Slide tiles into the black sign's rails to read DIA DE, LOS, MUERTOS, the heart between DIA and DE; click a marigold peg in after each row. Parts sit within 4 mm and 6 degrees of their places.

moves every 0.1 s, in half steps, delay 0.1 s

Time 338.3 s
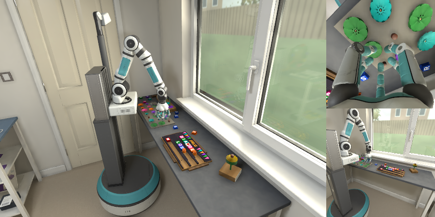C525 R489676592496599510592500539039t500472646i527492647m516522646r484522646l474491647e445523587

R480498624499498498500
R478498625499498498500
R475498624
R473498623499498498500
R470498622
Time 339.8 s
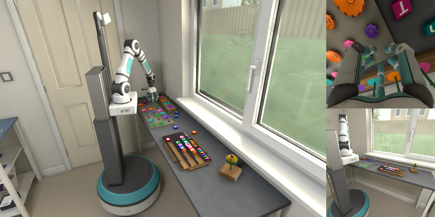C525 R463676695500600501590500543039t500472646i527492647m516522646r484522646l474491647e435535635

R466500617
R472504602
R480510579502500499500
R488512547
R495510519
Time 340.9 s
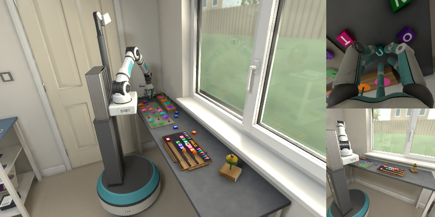C525 R455679727500600500590500544039t500472646i527492647m516522646r484522646l474491647e432549653

R499500494
hold
hold
hold
R499502498
R498508496
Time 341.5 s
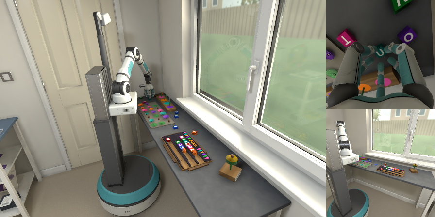C525 R455679726500600500590500544039t500472646i527492647m516522646r484522646l474491647e432549653

R498516496
R498524496
R499520498
R500510500
R499504498
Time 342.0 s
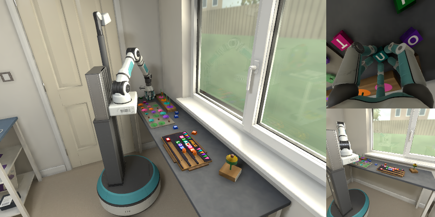C525 R455684726500600500590500544039t500472646i527492647m516522646r484522646l474491647e433551655

hold
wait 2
Rt500503500i496501499m498498500r501498500l503501500
Rt500505500i494502499m497497500r502496500l505502500
Rm497497500
Rt500505500i495501500m497496500r503496500l505502500
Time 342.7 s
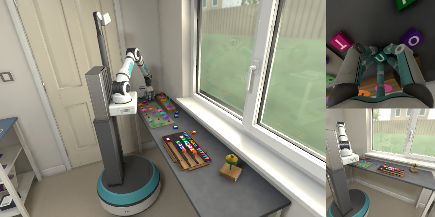C525 R455685726500600500590500544034t500476646i523493646m515521646r485520646l476492647e433552655

R501500497t500504500i501500500m498496500r503496500l500500499
Rt500501499i498501499m499498499r501498499l503501498
R499498498t500504497i493502496m497495496r504495496l508502496
R499488498t500507496i488503495m494492495r506492495l512504495
R499472494500502500500i489503495l510503496
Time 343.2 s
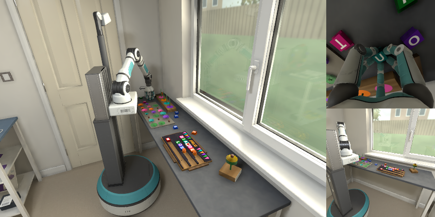C525 R455685726500600500590500544030t500477646i522493646m514519646r486519646l478493646e433552655

R505452472500508500500
R514442446500518500500r506491495
R523456413501532502500
R530478389499540503500
R533492376496544502500
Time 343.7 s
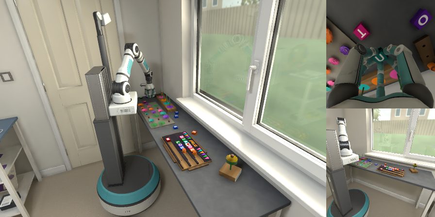C525 R459674712499600500596501527030t500478646i522494646m514519647r486519647l478493646e433541645

R536498373498546501500
R538498372498546501500
R538498372496546502500
R539498374496546502500
R542500375498546501500
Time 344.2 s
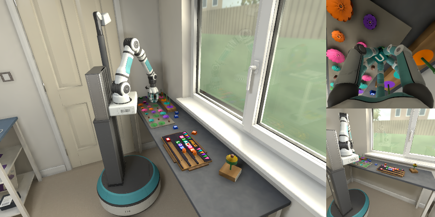C525 R469674677497600499599503483030t500478646i522494646m513519646r486519647l478493646e437530627

R541500373498546501500
R541498373496546500500
R543498374496546500500
R543498374496546500500
R541498373496546500500
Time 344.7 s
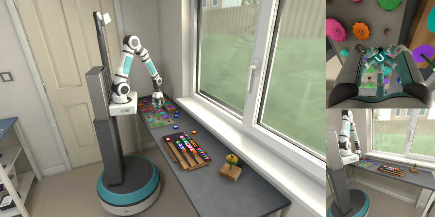C525 R481674642496600499581503442030t500478646i522494646m513519646r486519647l478493646e440525611

R541498373496546500500
R541498373496546500500m493491495l509501497
R538500372494546501500
R536500371494546501500
R536498371496546500500i491501496m495491495r503494497l511503495
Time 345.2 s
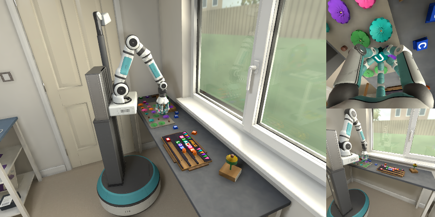C525 R491674607494600499548502412028t500478646i521494646m512519646r489517645l478492647e444523597

R536498371496546500500
R533498370494544501500
R532498368494544501500
R529500367494546501500m496491495r501494497l510503495
R528500368494546501500
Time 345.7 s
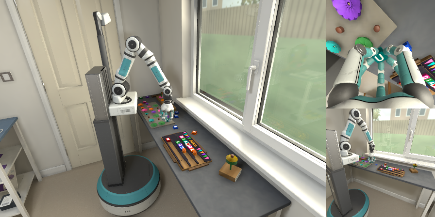C525 R499673572493600499506499400027t500478646i521494646m512519646r489517645l478492647e449525583

R526498369494546501500
R525498367493546499500i491500496m496490495r500494498
R525498367493546499500
R525498367494546501500
R525498367492546501500
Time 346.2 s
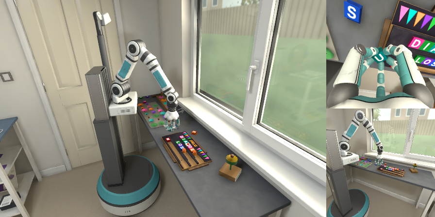C525 R506673536492600498462495408028t500478646i521494646m512519646r489517645l478492647e454530567

R522500366492544501500
R523500368494544501500m497490495r499494498l511504495
R523498368493546499500
R523498368493546499500
R524498370493546499500
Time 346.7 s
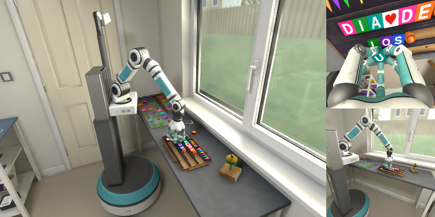C525 R512674499490599497426491433028t500477646i521493646m513518646r488516645l477493647e460541550

R527498371492544501500
R527498371494538501500m498493497r499495499l511501495
R526500375493532499500
R525506391495520498500
R521512412497508499500r500496498l512500495
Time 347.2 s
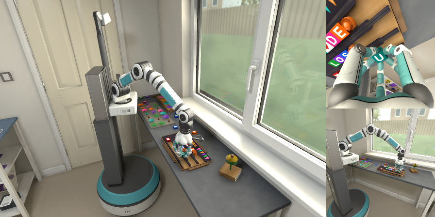C525 R519674464488599497407488465027t500477646i521493646m512517645r487516646l478494647e465560533

R512516447i490501496m499494498
R504514479
R500506496
hold
hold
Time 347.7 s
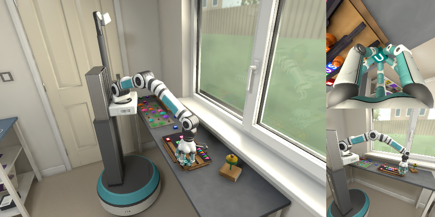C525 R521678453488599496407488466027t500477646i521493646m512517645r487516645l478493647e467573526

Ri489501495r499497499l512499495
hold
R499498503
R500498504
R499498507
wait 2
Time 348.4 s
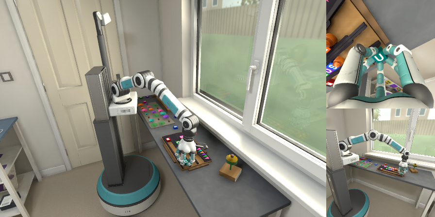C525 R521678454488599496407488466027t500477646i521493646m512517645r487516645l478493647e467573526

hold
R496502500500496500500t500508496m500495498r500497500
R496508500502494499500
R496510502
R498508501
R501504502501500497500
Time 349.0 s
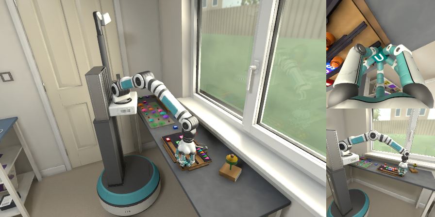C525 R521680454489599497408488464028t500477646i521493646m512517645r487517646l478493647e467574525

R501500502502500495500
R499502503502500490500
R499502503505500487500
R496502502505500487500
R496502500502500490500
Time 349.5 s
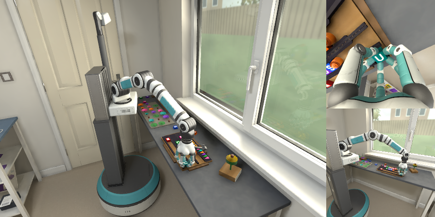C525 R521681454495600499407495463028t500478646i521493646m513518645r487517646l478493647e465573525

hold
hold
hold
Rt500504498i494500497m500497499r500498499l506500497
R497498503t500501500i499500500m500499500r500500501l501500500
Rt500499500i501500500m500501500r500501500l499500500
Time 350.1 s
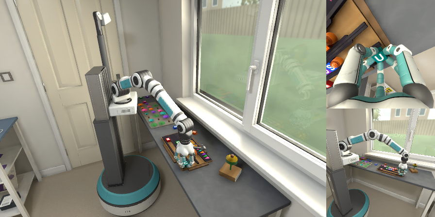C525 R521681454500600500407500463028t500477646i521493646m513518645r487517646l478493647e464572524

Rm501501500r499501500
Rt500499500i501500500l499499500
R497498503t500499500i501499500m501501500r498501500
R493498514504500500500t500497500i502499500m502502500r497502500l498499500
R488496532510500502500t500497500r497502500
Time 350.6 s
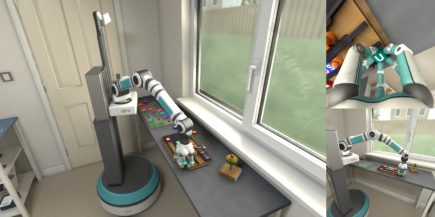C525 R521681454500600501407500463032t500476646i523493647m514520646r486518646l476492647e464571524

R480492550516498506500t500497500m501501500r498502500
R472490571521498508500t500499500
R469490583518500507500i501499499r500502500
R467492589513500505500i501499500m501501501
R466494591
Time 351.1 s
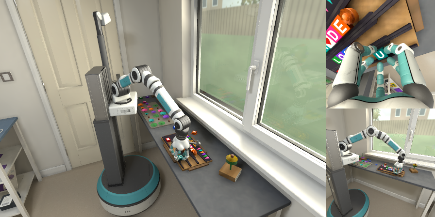C525 R515680472494599516407500463037t500473646i525492646m515521646r484521646l474492647e463564528

R466498591503500501500
R466498591
R466498591
R466496587
R468496582
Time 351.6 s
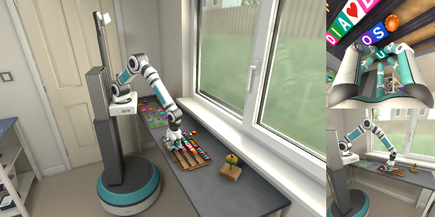C525 R506679497494598517407500463038t500473646i526491647m516522647r484522646l474492647e459549539

R475498568
R481498547
R488498527
R493498514
R497500508
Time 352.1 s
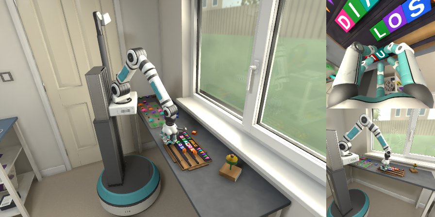C525 R501679511494598517407500463038t500473646i526491647m516522647r484522646l474492647e456541546

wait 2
R498498501
hold
R498494501
R499484503
R508476509499498498500
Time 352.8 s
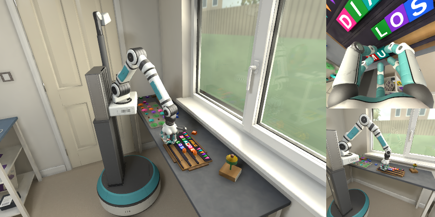C525 R500678512493598518407500463038t500473646i527491647m516522647r484522646l474492647e456540546

R526474519497494497500
R551480537494488496500
R580488553491480493500
R596496565488476492500
R603498571485474491500
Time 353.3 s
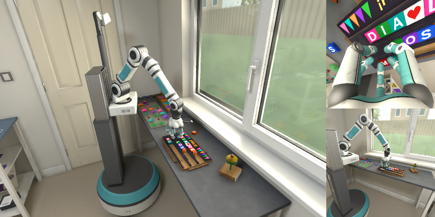C525 R515674521496599511412501452038t500473646i526491647m516522647r484522646l474492647e458538553

R604498573485476491500
R603500571489480494500
R595506563494486496500
R580516553497494497500
R554520538
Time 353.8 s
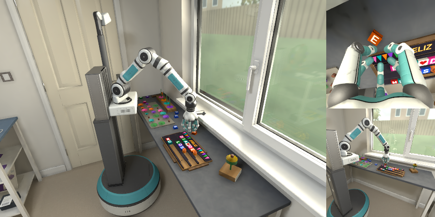C525 R543675539499600500423499437038t500473646i526491647m516522647r484522646l474492647e471543565

R526518519
R509512505
hold
R498500501
hold
hold
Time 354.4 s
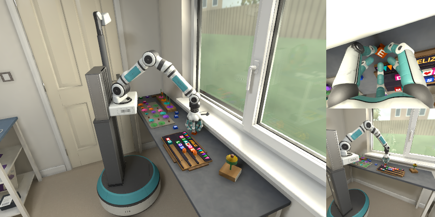C525 R549679543500600500422500437038t500473646i526491647m516522647r484522646l474492647e476548567

hold
hold
R497498497
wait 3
R497502499
R497508497
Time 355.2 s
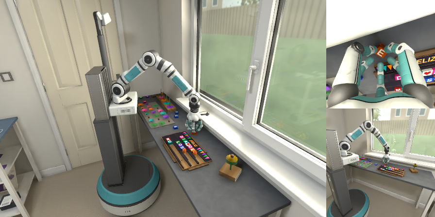C525 R548679543500600500422500437038t500473646i526491647m516522647r484522646l474492647e476548566

R497518497
R499524498
R500520500
R498512501
hold
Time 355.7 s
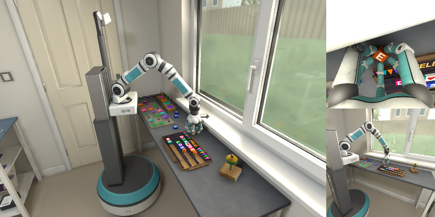C525 R548684542500600500422500437038t500473646i526491647m516522647r484522646l474492647e478551565

hold
hold
Rt500502501i496502500m498497500r502498501l505501500
R497500499500502500500t500504501i495502500m497496500r502497501l506502500
Rt500504500i495502500m497496500r503496500l506502499
Rt500506500i495502500m497496500r504495500
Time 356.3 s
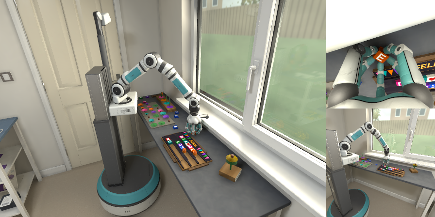C525 R548685542500600500422500438033t500475647i523493647m514519647r485520647l478493647e479551565

Rt500503498i496501498m498497498r502497498l505502497
Rt500505497i492502495m495492495r505494496l510503495
R498488501t500507496i489503494m493490494r506492494l512504494
R495474498500498500500t500506497
R481454486500494500500t500507497i489504495m494492495
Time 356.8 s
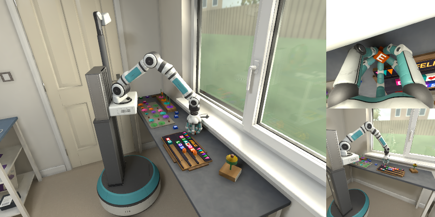C525 R548683542500600500422500437030t500477646i523493647m513518646r487518647l478493647e478551565

R461444471500488500500
R429456452499478503500
R399476439500470504500
R377490433500468504500
R366496432498468505500
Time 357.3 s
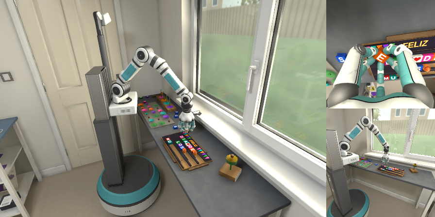C525 R530673531498600500435498424030t500477646i523493647m513519646r487519646l479493647e467541563

R372498431498466505500
R387498427501466506500
R418500418501466506500
R449500409501466506500
R485500395499466507500
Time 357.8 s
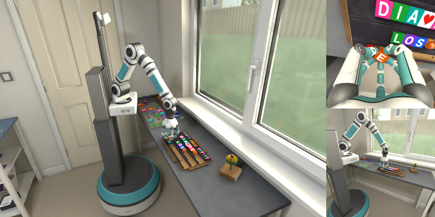C525 R501673510494600498463496407030t500477646i523493647m512519646r487519646l479493647e453534555

R518500385499466507500
R547500382501466506500
R565498378500468504500
R565498384500474504500
R558498394499480503500
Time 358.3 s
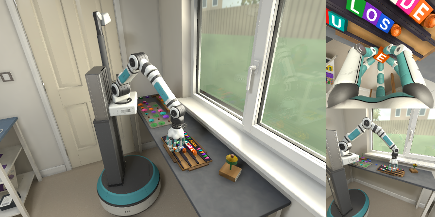C525 R510673477489599497494496400030t500477646i523493647m512519646r487519646l479493647e459547540

R550502404500486500500
R539508413500492500500
R524514435
R511516465
R503510488
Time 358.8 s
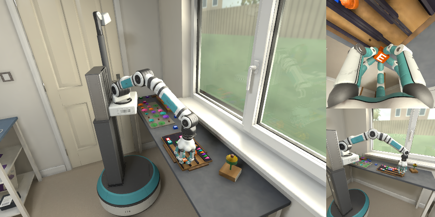C525 R521676455488599497503498400030t500477646i523493647m512519646r487519646l479493647e466571527

hold
R499498503497500499500
hold
hold
hold
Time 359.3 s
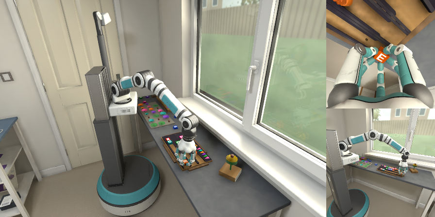C525 R521678454488599496503496400030t500477646i523493647m512519646r487519646l479493647e467573526

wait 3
R501502502503500503500
R501508502507498506500
R501510502
R501506502
R499502503501500497500
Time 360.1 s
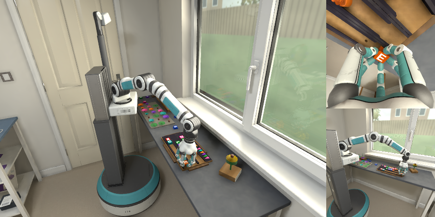C525 R521679454486599499504499400030t500477646i523493647m512519646r487519646l479493647e468577525

R501502502501500493500
R498500501504500489500
R496500502505500487500
R496502502505500487500
R496502500502500490500
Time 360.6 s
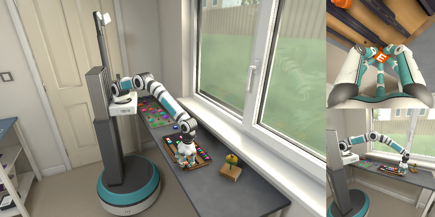C525 R522680454494600502504502400030t500477646i522493647m512519646r486519647l478493647e466575524

R496500502502500495500
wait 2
Rt500506497
Rt500503498i493502497m497494497r504494497l508502496
R497496503t500499500i499500499m501499499r500500499l501500498
Rt500496500i503499500m503503500r498503500l496499499
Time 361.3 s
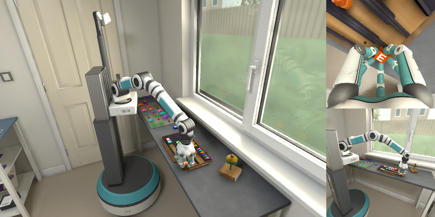C525 R521681454498600503504504400030t500477646i523493647m512519646r486519646l478493647e465574523

Rt500496500i504498500m504503500r497504500l495499500
Rt500496500m504503500
R497496508t500498500i502499500m502502500
R489496524505500502500
R482494545512500503500t500501500
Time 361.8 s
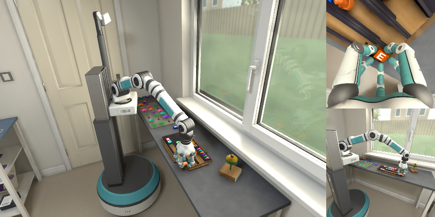C525 R521680455497600504504504400040t500472646i526491647m517523646r484522646l474492647e464573524

R474492566517500504500m499500500
R466490582518500505500
R463492590513500505500
R464494592507500501500
R464496592504500500500
